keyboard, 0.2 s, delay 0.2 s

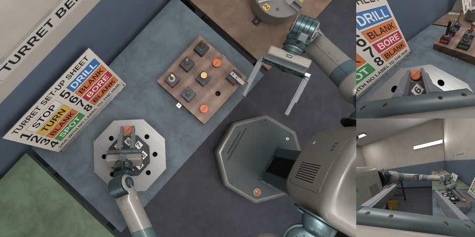R 279 849 105, -46 7 -89, -84 30 46, 128. L -197 1129 27, -3 64 77, 100 0 5, 34. Camera 1221, 1 100 6, 100 -1 0

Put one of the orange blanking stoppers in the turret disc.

L> r1 z16
